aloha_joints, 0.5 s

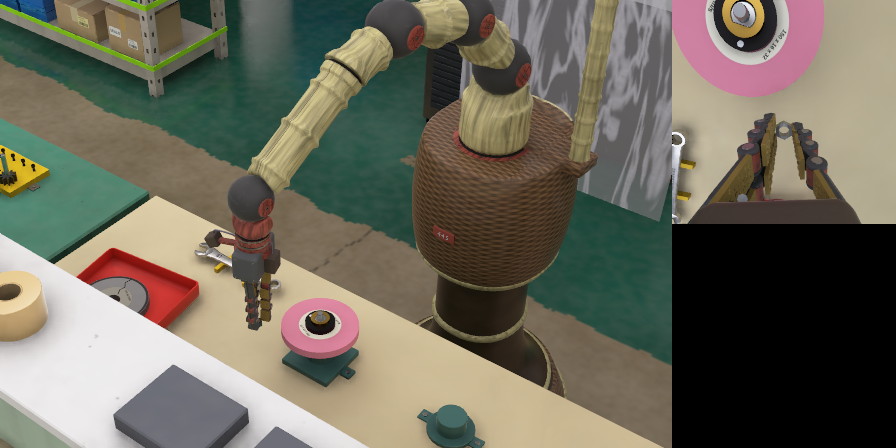R joints 2 41 24 58 0 56 -116, 779 -25 111, 2 0 -100, 91 41 2, 18. Torso joints 243. Camera 1714 1014 1431, -59 -52 -62, -67 74 0
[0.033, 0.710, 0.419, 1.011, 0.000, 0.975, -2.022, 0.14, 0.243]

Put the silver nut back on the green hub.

[-0.084, 0.488, 0.477, 1.208, -0.001, 0.954, -2.533, 0.11, 0.243]
